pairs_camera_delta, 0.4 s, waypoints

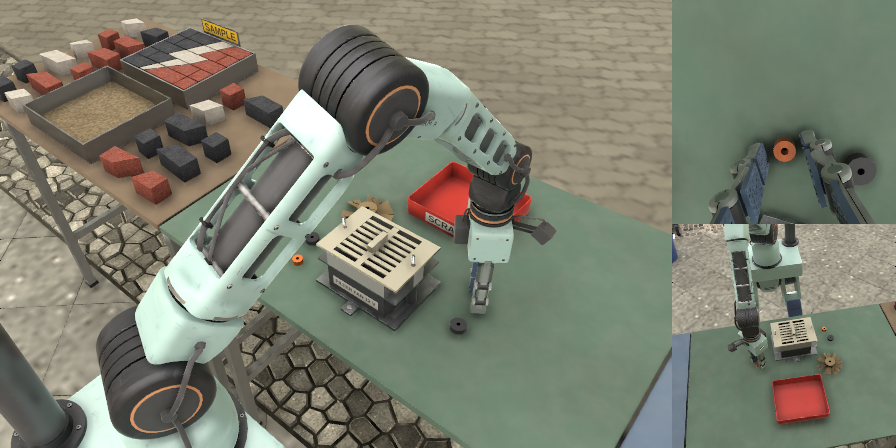R 242 117 1013, 6 74 68, -12 68 -73, 34. Base. Camera 812, -6 -73 -68

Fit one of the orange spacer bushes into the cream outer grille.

position x=+0 y=+0 z=+0 rotation rx=+0.0 ry=+0.1 rz=+0.0 grip=-22
